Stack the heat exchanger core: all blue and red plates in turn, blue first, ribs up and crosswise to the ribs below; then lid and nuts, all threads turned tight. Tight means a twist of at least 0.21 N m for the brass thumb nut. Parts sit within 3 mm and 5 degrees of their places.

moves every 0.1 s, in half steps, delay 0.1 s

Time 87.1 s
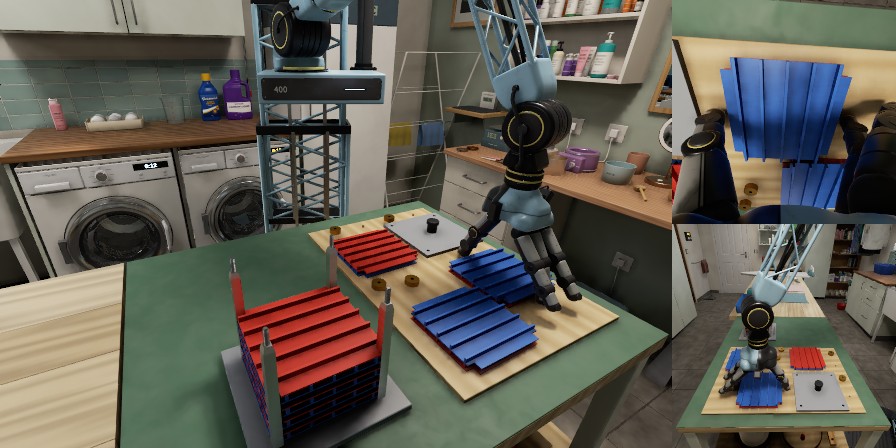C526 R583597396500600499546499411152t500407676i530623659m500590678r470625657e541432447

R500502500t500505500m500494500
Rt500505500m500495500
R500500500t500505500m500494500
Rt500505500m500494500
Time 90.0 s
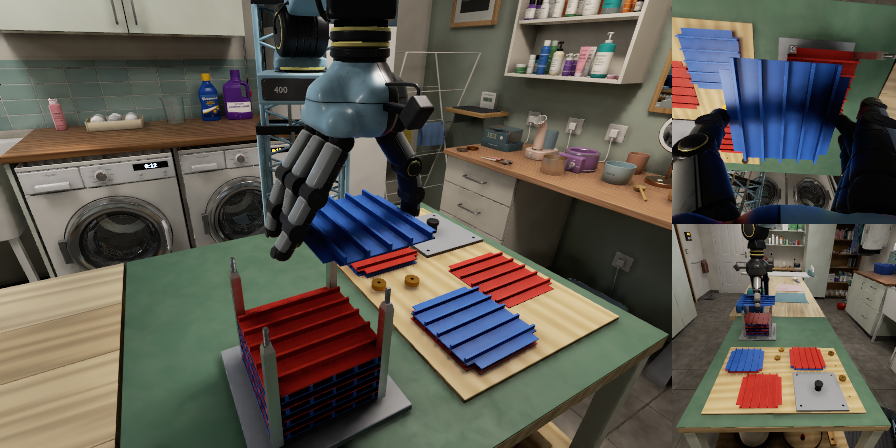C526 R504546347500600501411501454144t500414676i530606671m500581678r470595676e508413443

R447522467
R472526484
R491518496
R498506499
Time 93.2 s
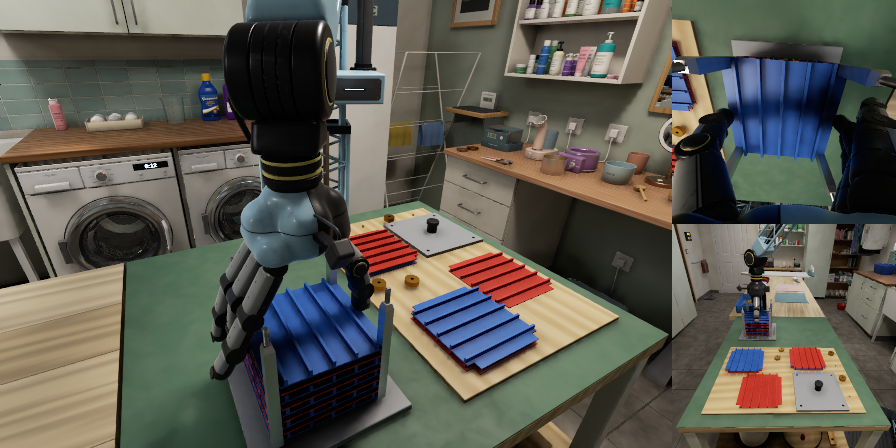C526 R491574335503600501411503454137t500418677i530607671m500579679r470597675e499435426

R503486502t500489498i500508493m500511498r500515489
R500452500t500494498i500505496r500510492
R497412500t500499499m500501499
R502388507499496502500m500499500r500503497
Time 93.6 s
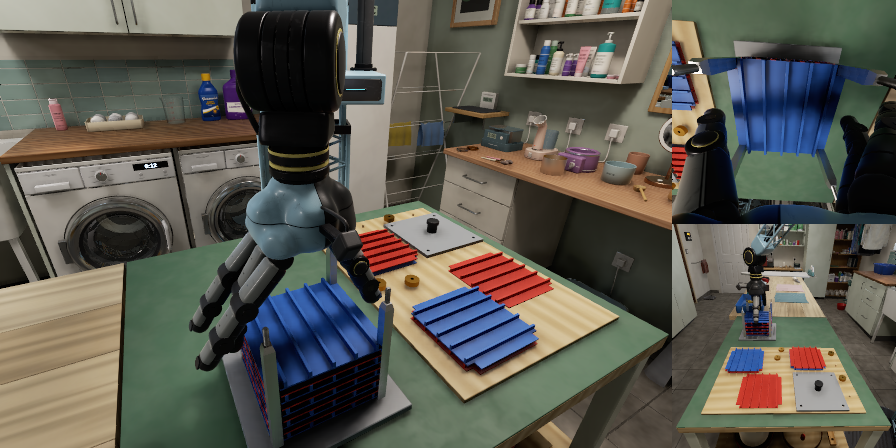C526 R492572336501600500411501454152t500406676i530622660m500591678r470620661e501432428

R516388535500486500500
R525404569502472501500
R535438599502452501500
R545472619502436501500
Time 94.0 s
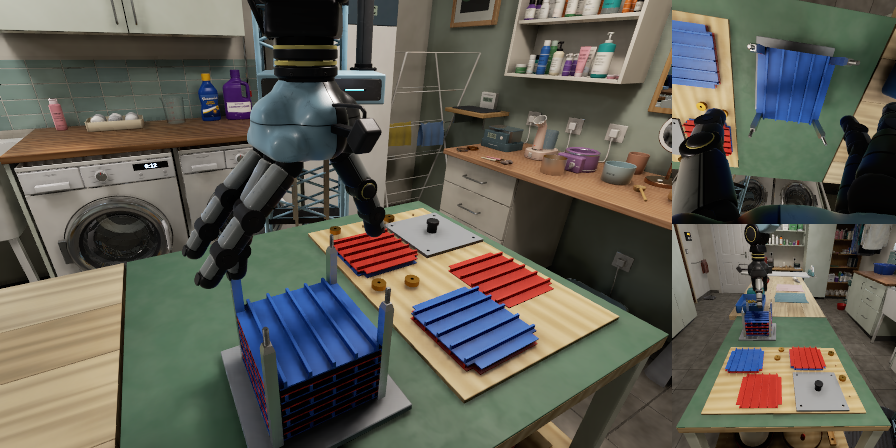C526 R494548343500600499417500445152t500407676i530624657m500591678r470624657e501415440

R548494629502428501500
R548502629502424501500
R547510628503424500500
R545518626503424500500
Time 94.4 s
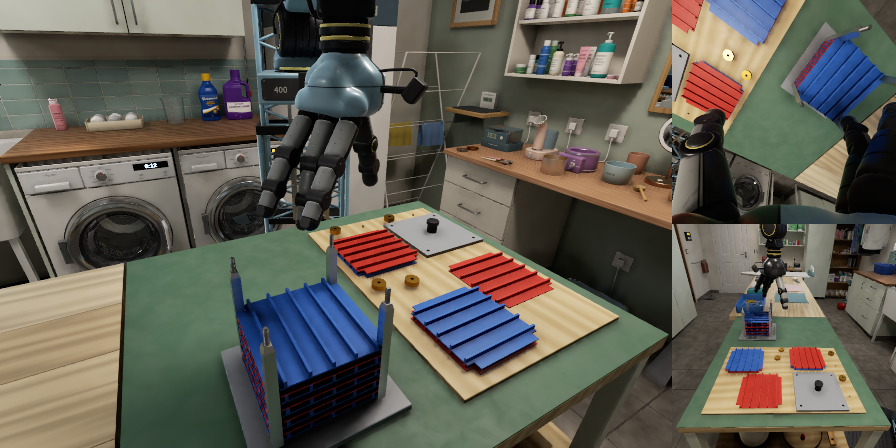C526 R504545370500600498456498410152t500407676i530624657m500591678r470624657e500397456

R545532624503424500500
R544544621503426500500
R542560614503430500500
R539576602500438500500
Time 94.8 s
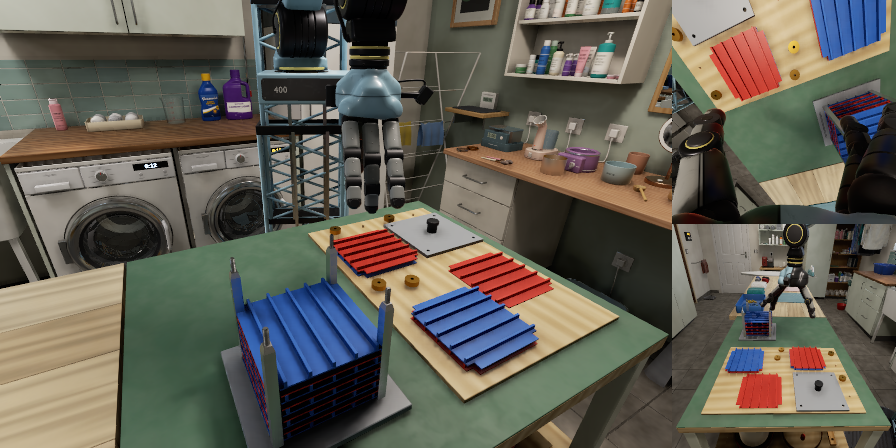C526 R514551397500600499512499401152t500407676i530624657m500591678r470624657e498389465

R530594583500458500500
R523608565501478498500
R516606542
R508592523
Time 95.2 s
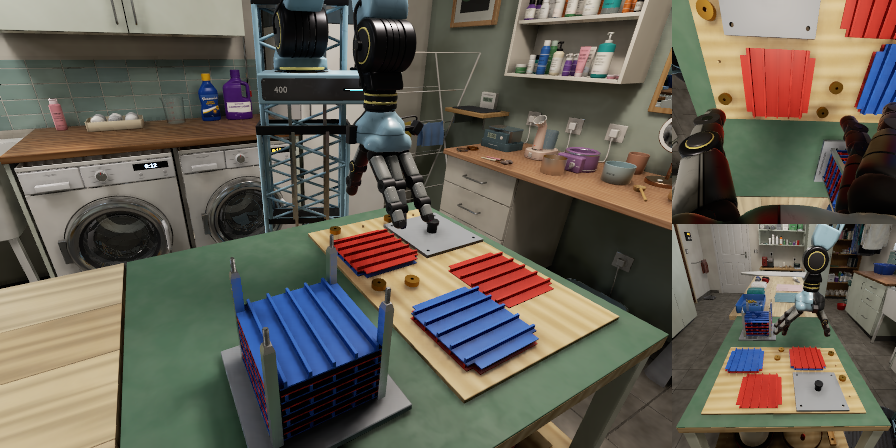C526 R522571416500600499545499411152t500407675i530624657m500591678r470624657e504396458

R502568511
R499544504500500500500
R500522500
R500508500
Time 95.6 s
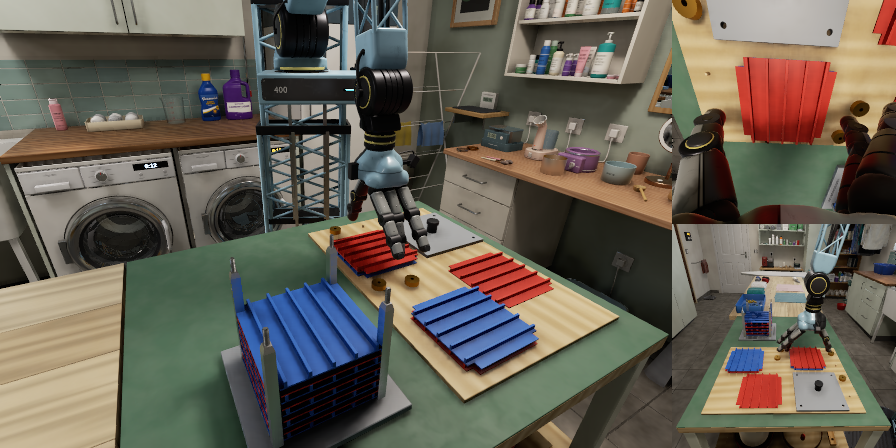C526 R523587419500600499545499411152t500407675i530624657m500591678r470624657e509407449

hold
hold
hold
R500512500
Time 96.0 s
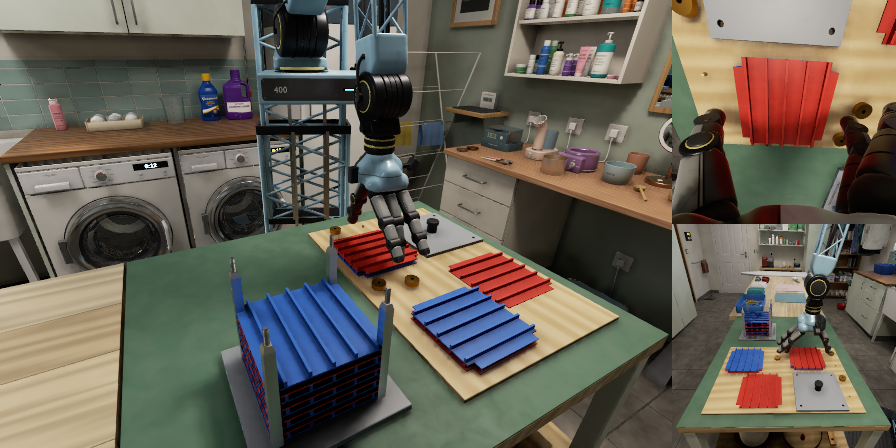C526 R523588419500600499545499411152t500407675i530624657m500591678r470624657e510408448

R500526500
R501532498
R500530500
R499526502
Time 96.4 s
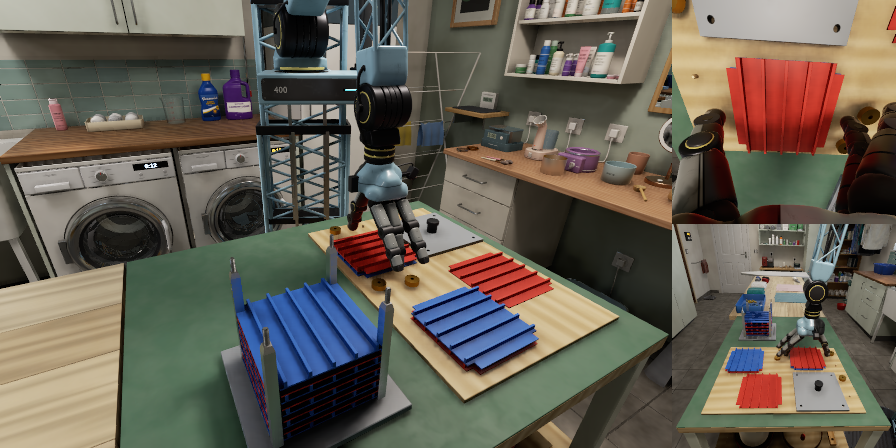C526 R523593419500600499545499411152t500407675i530624657m500591678r470624657e511411445

R500520500
R501512498
hold
hold
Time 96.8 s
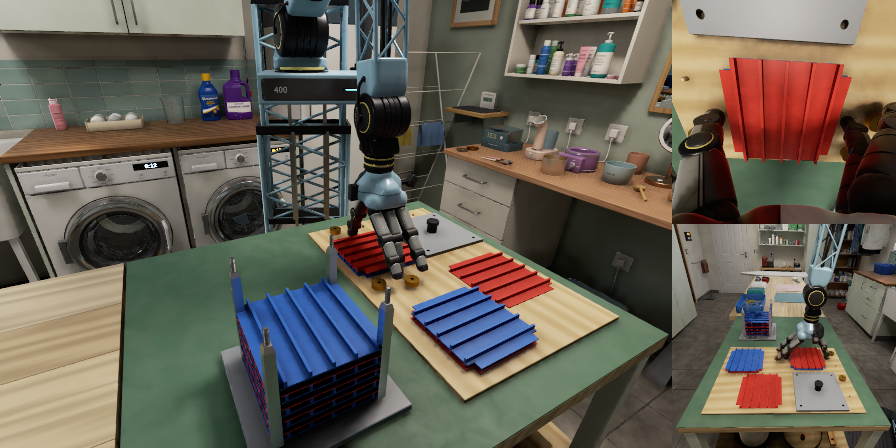C526 R523597419500600499545499411152t500407675i530624657m500591678r470624657e512415443

Rt500503500m500498500
R500502500t500506500m500494500
hold
R500500500t500506501m500494501
R500498500t500506501m500494501
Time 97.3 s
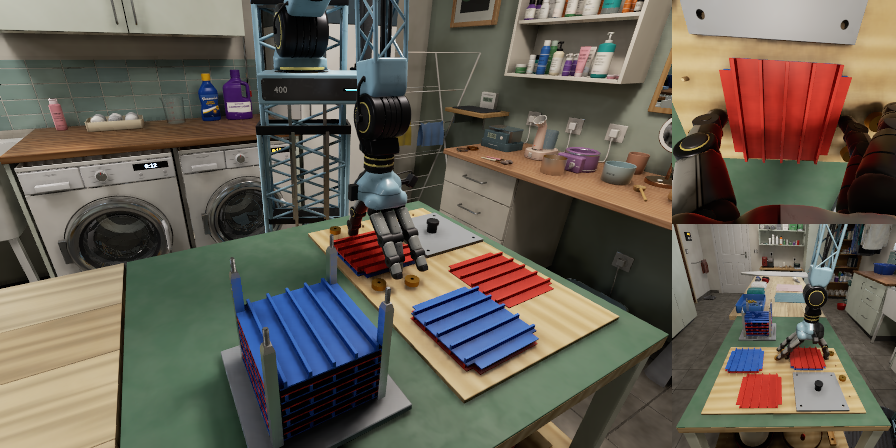C526 R523597419500600499545499411152t500411675i530624657m500587678r470624657e512415443

Rt500506501m500494501
Rt500501500m500499500
Rt500504502i500498501m500492502r500498502
R500496500t500509503i500494505m500484504r500495505
R499488502t500513504i500493506m500478505r500493506
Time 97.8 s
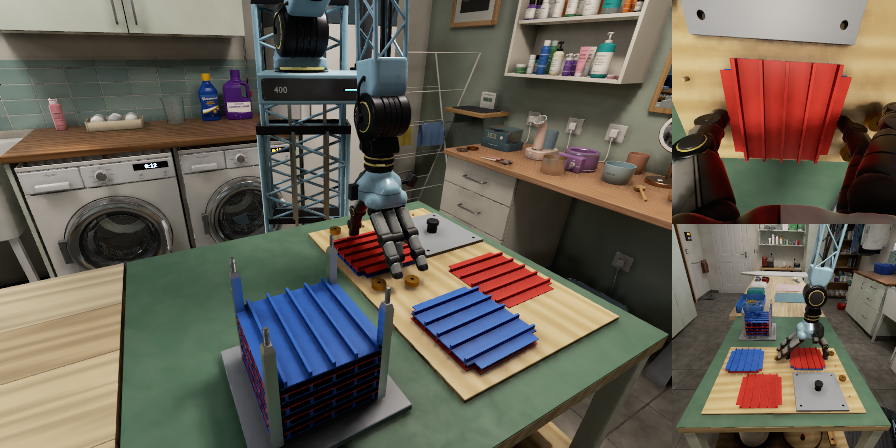C526 R523597419500600499545499411147t500413675i530624658m500584678r470624657e512415443

R499470502i500492506r500492506
R500448497t500514504i500492506m500480504r500492506
R496416489i500492506r500492506
R490390480i500492505r500492505
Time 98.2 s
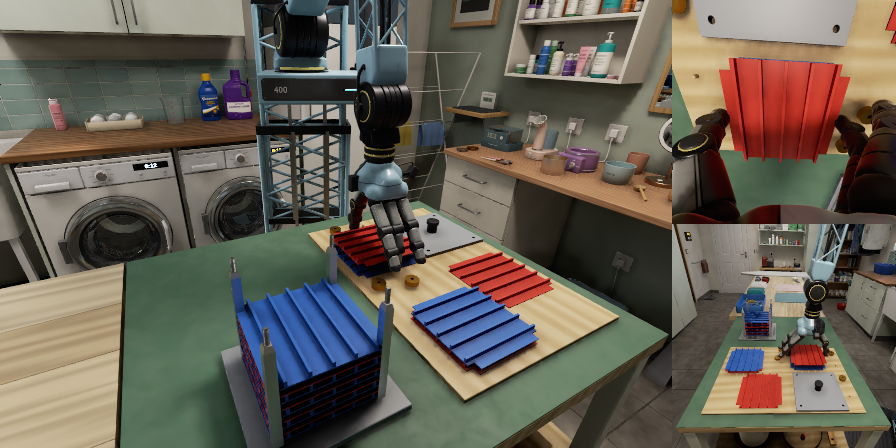C526 R523590418500600499545499411144t500414676i530614665m500581679r470615664e510409447

R483380462i500492505r500492505
R478384443i500492505r500492505
R471398423i500492505r500492505
R464412405i500492504r500492504
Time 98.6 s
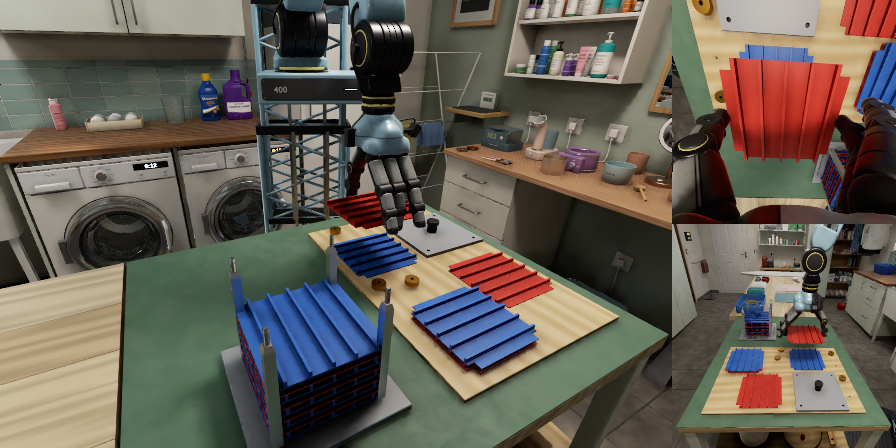C526 R520566411500600498545498411144t500414676i530605671m500581679r470606671e500393460

R456430392
R453446382r500496502
R451464378502500501500i500497501r500496501
R451474375
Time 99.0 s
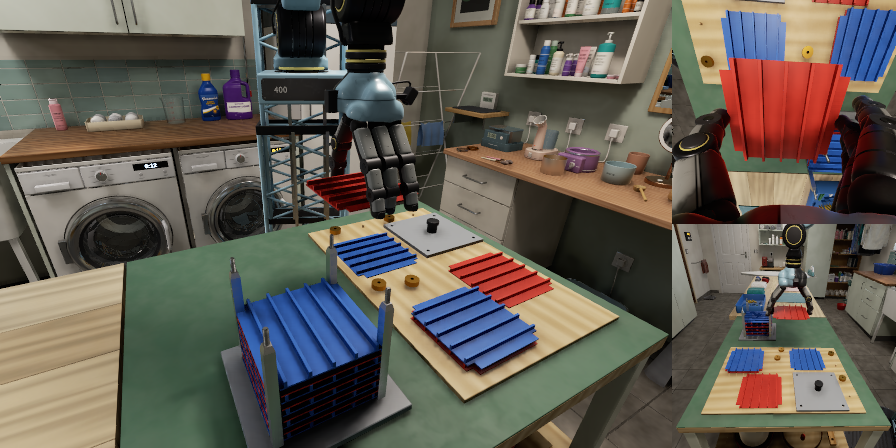C526 R512551392500600499545499411144t500414676i530597675m500581679r470598675e490391460

R451486375e479548444
R449494374e480556440
R449500374498500499500e478564436
R451504375
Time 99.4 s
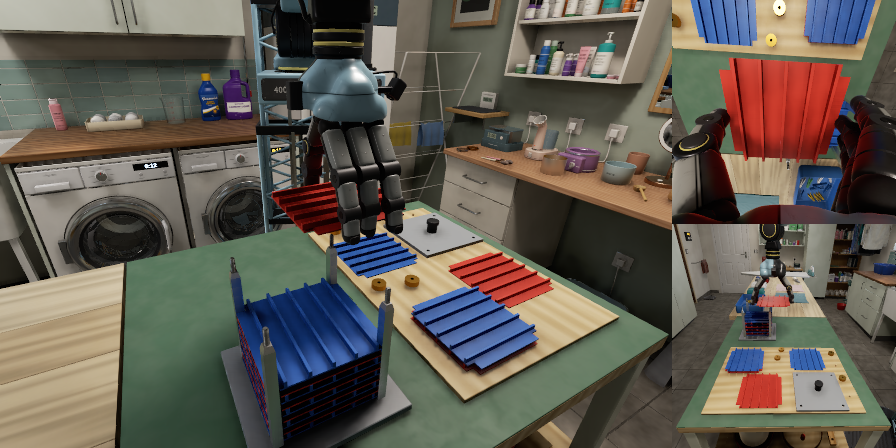C526 R500546361500600501545501411144t500414676i530595676m500581679r470594676e485402448

R456512392
R465520414
R477524445
R489526472
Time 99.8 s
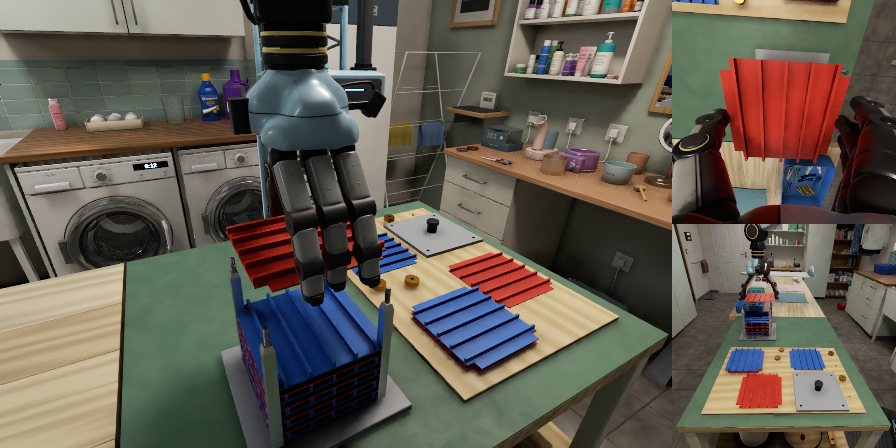C526 R490548338500600501545501411144t500414676i530595676m500581679r470594676e480417435

R497518490
hold
hold
hold
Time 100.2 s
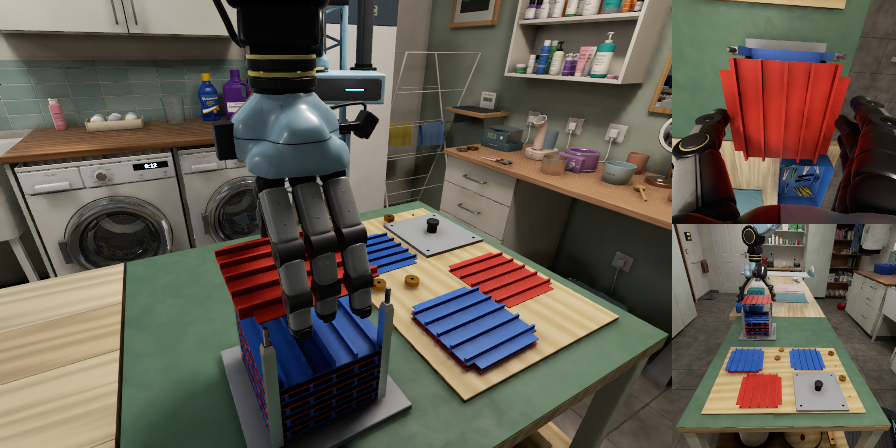C526 R489552334500600500545500411144t500414676i530595676m500581679r470594676e480422432

hold
R511508506
R520518510
R518528509
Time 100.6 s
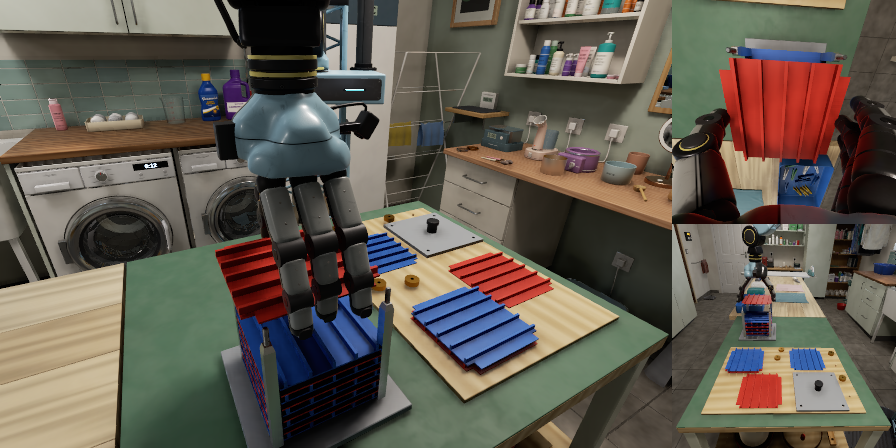C526 R490553334500600500545500411144t500414676i530595676m500581679r470594676e480421432

R509534504
R500538503
R499542502
R500550500
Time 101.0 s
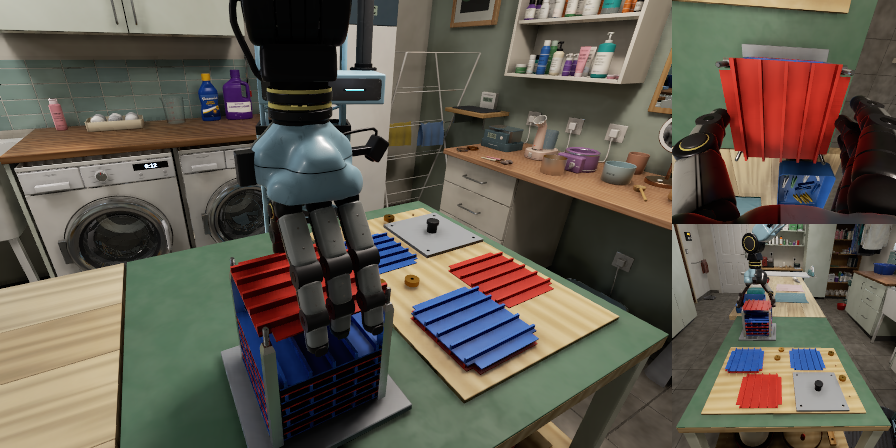C526 R492559336500600500545500411144t500414676i530595676m500581679r470594676e482424430

R500556500
R500548500
R499534502
R500516500
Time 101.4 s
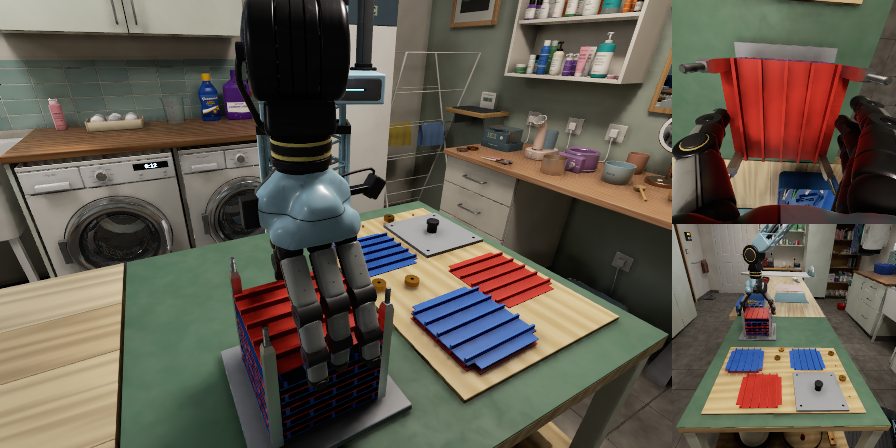C526 R492570336500600500545500411144t500414676i530595676m500581679r470594676e482431427

R500506500
hold
hold
Rt500511503m500485503
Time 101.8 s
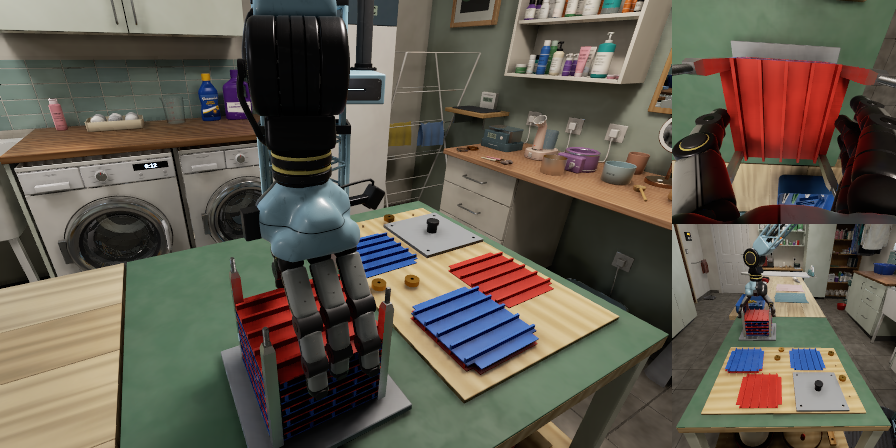C526 R492573336500600500545500411144t500414676i530595676m500581679r470594676e482432426

R499500502t500504501m500495501
R499498502t500499500m500501500
R500492500
R500474500t500499500
R500452500t500499501m500500501
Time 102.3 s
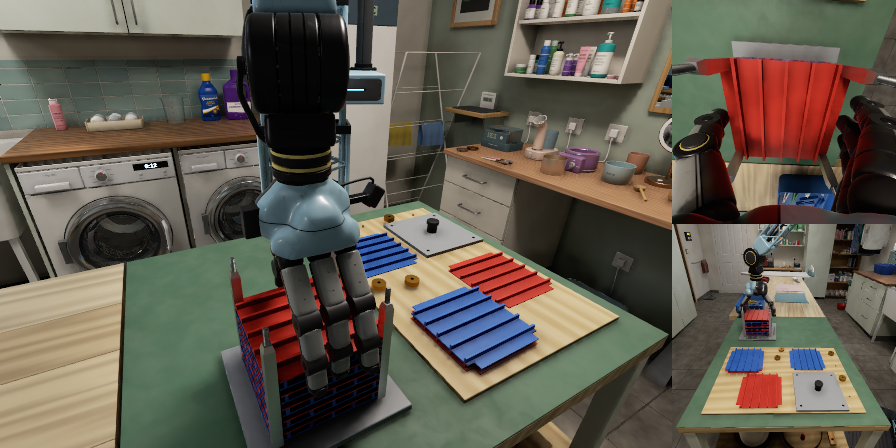C526 R492572336500600500545500411148t500412676i530595676m500584678r470594676e482432426

R500418500t500497500i500510495m500504500r500510495
R508396503t500496500i500519489m500507500r500516492
R536396515i500520488r500522488
R570414527t500498500i500518488r500515490
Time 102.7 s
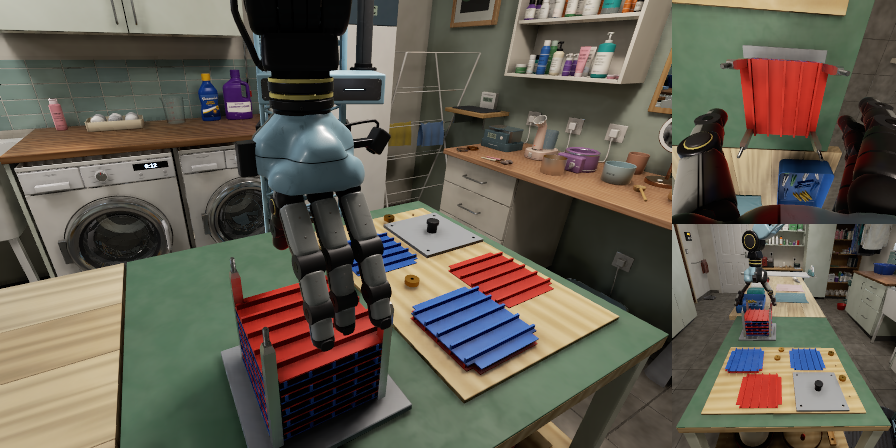C526 R493554336500600499545499411152t500409676i530608669m500589678r470606670e482422431

R600448537502498501500i500511492r500513490
R616482545i500508494r500505495
R622506547r500510492
R622516547500500500500
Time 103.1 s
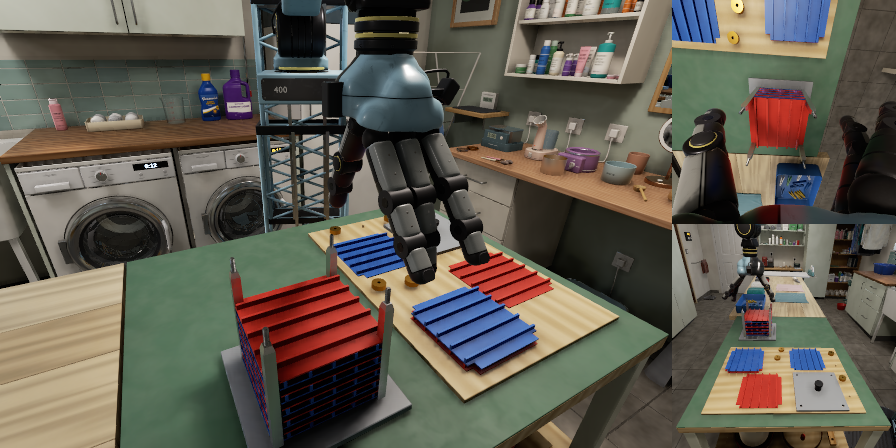C526 R516545345500600499546500411152t500407676i530623659m500590678r470617663e491413439

R618530546i500501499
R612544544r500503497
R602566541
R591584539
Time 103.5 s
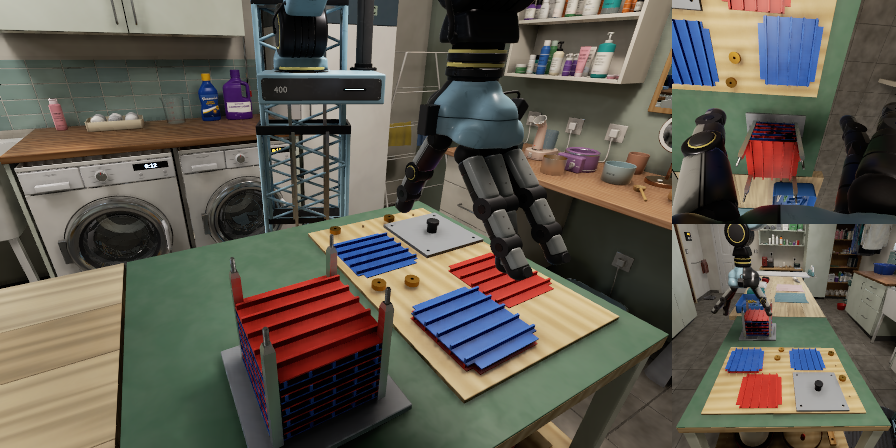C526 R538551353500600499546499411152t500407676i530624657m500590679r470624658e505414442

R573600530r500503497
R553608520
R530602513
R517588508
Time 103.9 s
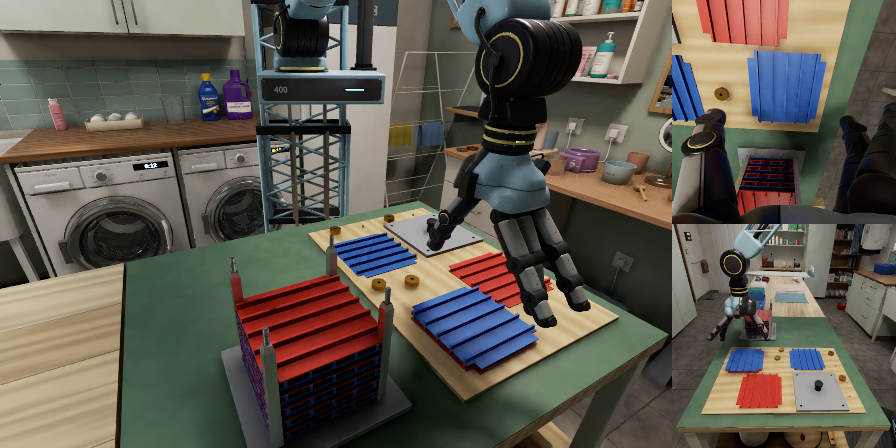C526 R555575360500600500546500411152t500407676i530625657m500590679r470622659e517425438

R506564502
R502542501
R499520502
R499506502
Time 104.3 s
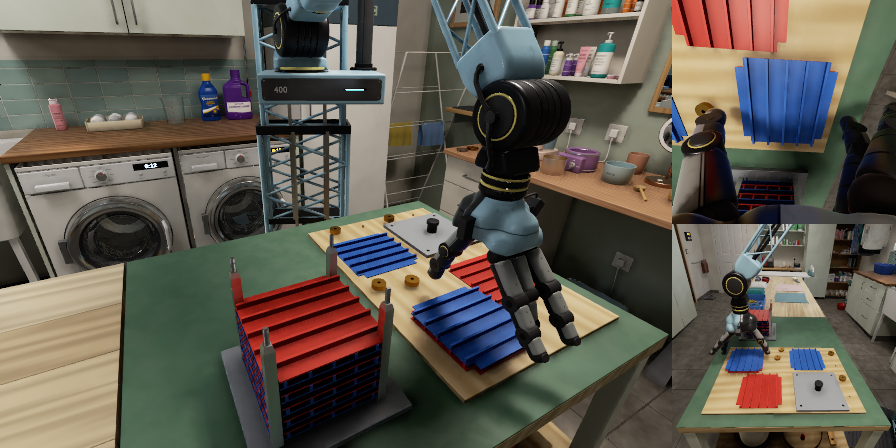C526 R557587361500600500546500411152t500407676i530625657m500590679r470622659e521435433

hold
hold
hold
R501512498
R501526498
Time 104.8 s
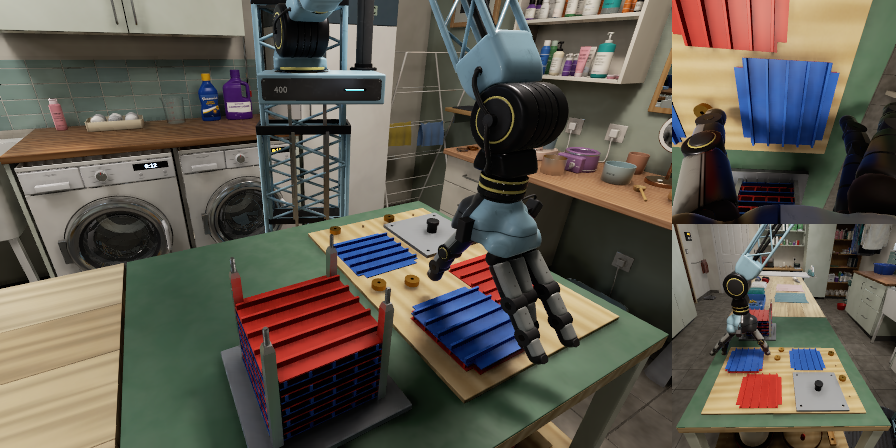C526 R557588361500600500546499411152t500407676i530625657m500590679r470622659e520435433

R501534498500498500500
R500532497
R498526499
R499520502
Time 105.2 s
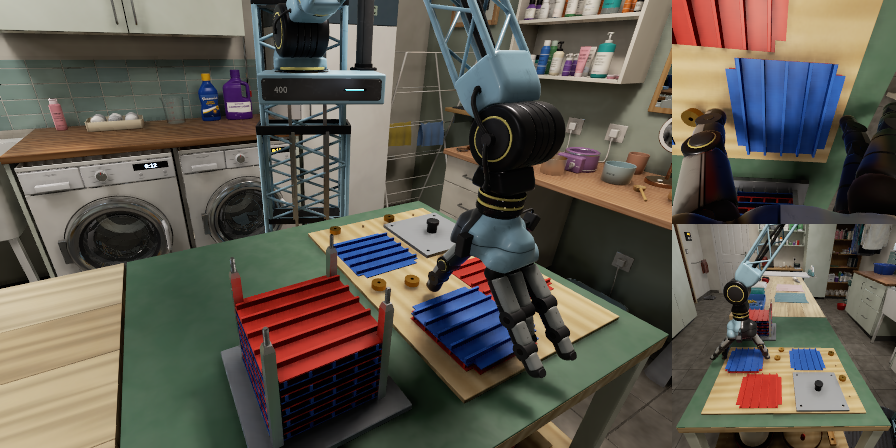C526 R557594360500600500547500412152t500407676i530625657m500590679r470622659e521440431

R500510500
R500502500
hold
Rm500500499
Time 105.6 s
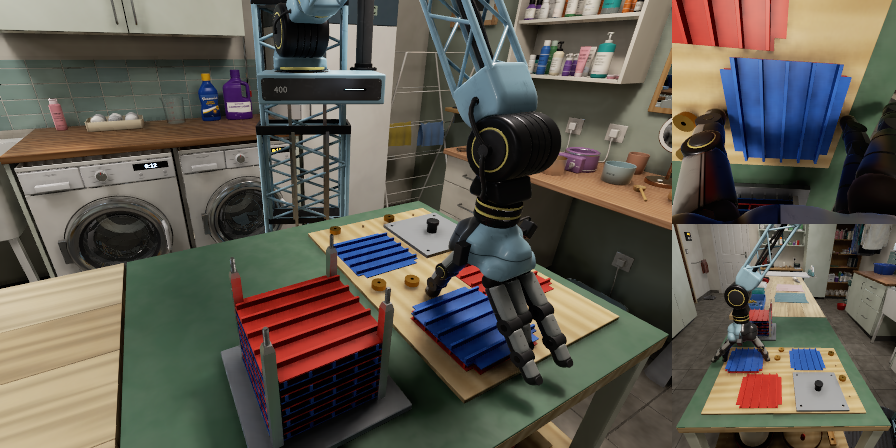C526 R557596361500600499547499412152t500407676i530625657m500590678r470622659e522442431

Rt500502500m500498500r500502498
R500502500t500505500m500495500
hold
Rt500505500m500495500
R500500500t500505500m500495500
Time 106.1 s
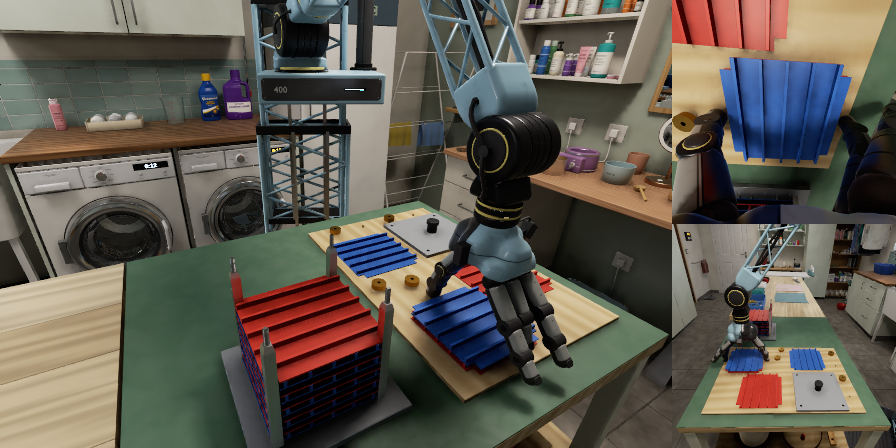C526 R557597360500600499547499412152t500410676i530625657m500587678r470621660e522442431

Rt500505500m500494500
Rt500505500m500494500
Rt500503502i500499501m500494502
R500498500t500507503i500495504m500487504r500500499
R500494500t500512504i500493506m500479505r500496503
R499488502t500513504i500493506r500493506
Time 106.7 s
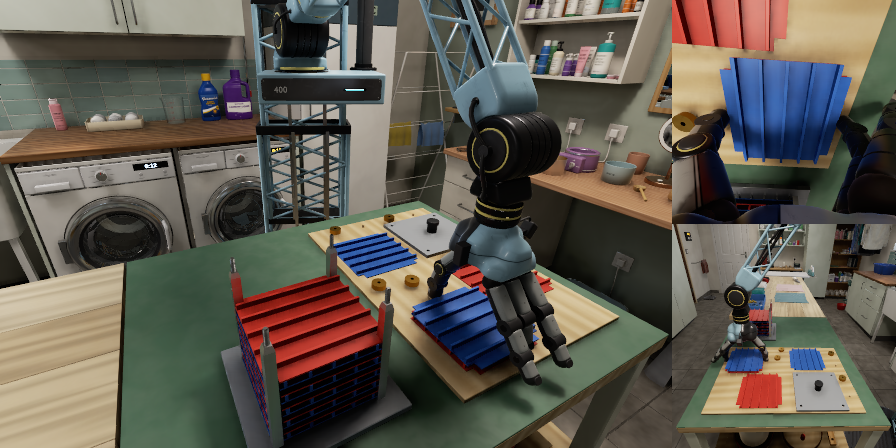C526 R557596360500600499547499412146t500414676i530623658m500583678r470620661e522442431

R500470500t500515504i500492506m500479504r500494504
R500450500i500492506m500480504r500496503
R500418500i500492506r500496503
R497390500500504500500i500492505r500494504
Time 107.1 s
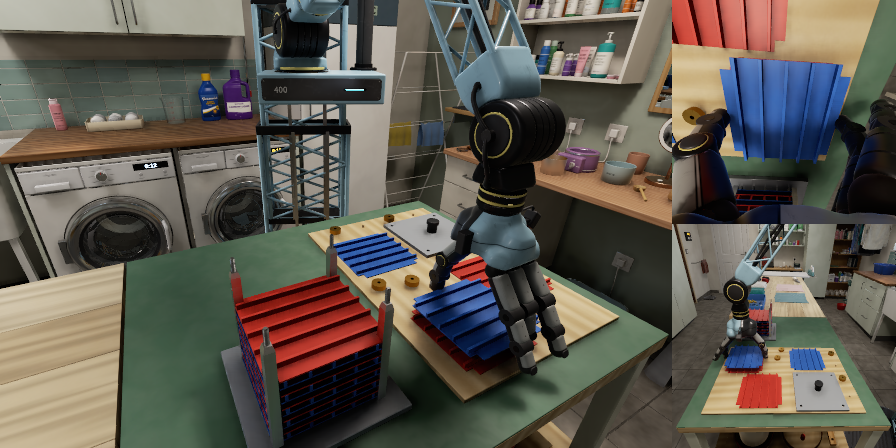C526 R557590360500600499547499412144t500414676i530614666m500582678r470611668e521437432

R488376496500524500500i500492505r500497502
R475376494502544501500
R458390486502562501500t500514503i500494503m500479504r500499500
R442408481502576501500
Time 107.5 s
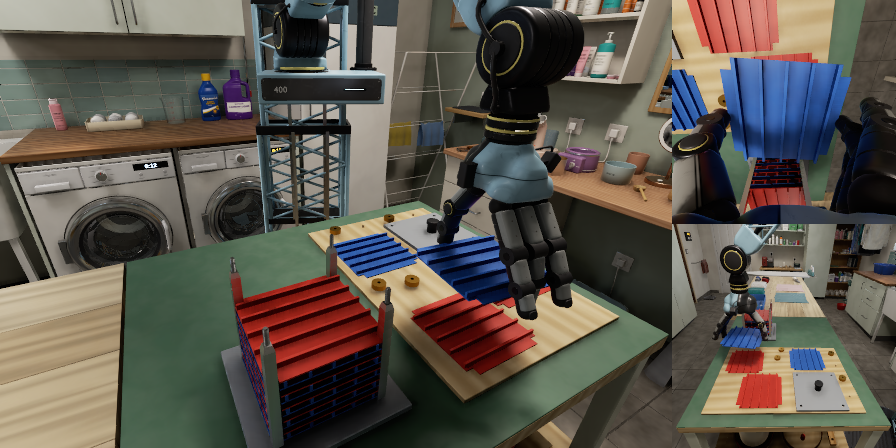C526 R554565360500600499531499405144t500414676i530605672m500582678r470607671e518421441

R424428475503580500500i500496502r500498501
R412446471503580500500i500496502r500495503
R402464467502580501500
R398478466502578501500
